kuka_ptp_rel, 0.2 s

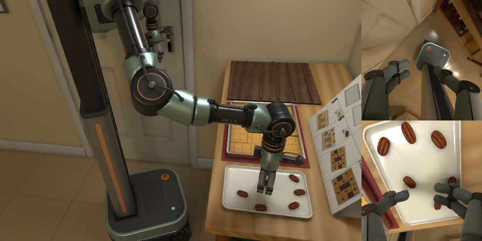R joints -2 51 74 53 -77 111, 384 -580 42, 0 0 -100, -56 -83 0, 41, tips 0 -30 130, 12 28 131, -12 28 131. L joints -41 4 141 3 -100 113, 199 244 97, 0 0 -100, 34 -94 0, 45, tips 0 32 145, 12 -30 146, -12 -30 146. Torso joints 916. Base. Camera 50 -1064 728, 15 77 -62, 97 -23 -6

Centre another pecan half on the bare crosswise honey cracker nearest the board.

R: PTP_REL {A1 -2.62, A2 3.48, A3 -3.97, A4 5.21, A5 3.73, A6 -3.53}
L: PTP_REL {A1 0.02, A2 0.08, A3 -0.02, A4 0.07, A5 0.00, A6 0.06}
L: GRIP(46.1)
